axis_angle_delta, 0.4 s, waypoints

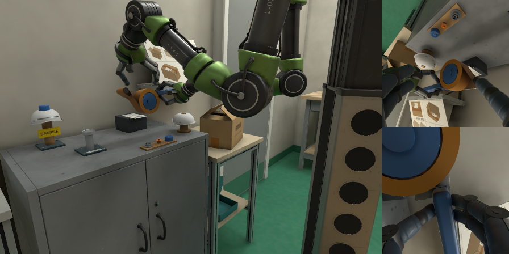R 579 -200 324, 96 -29 -3, 2 -2 100, 15, tips 0 -19 144, 12 13 146, -12 14 146. L 529 49 391, 12 -63 -76, 96 28 -8, 84, tips 0 51 146, 12 -50 147, -12 -50 146. Base. Camera 96 760 436, 32 -91 -25, -94 -33 -1

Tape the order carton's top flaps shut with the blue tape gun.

right position: -4.6 -15.8 8.1; rotation: 0.65 -0.44 0.62 4.3; gripper: 0.0; thumb: 0.0 2.9 -1.5; index: 0.0 -2.3 -1.2; middle: 0.0 -2.4 -1.2
left position: 1.5 -9.9 0.4; rotation: -0.08 -0.02 -1.00 8.8; gripper: 8.5; thumb: 0.0 -0.1 0.0; index: 0.0 -0.1 0.0; middle: 0.0 0.1 0.0
base: 0.0 0.0 0.0
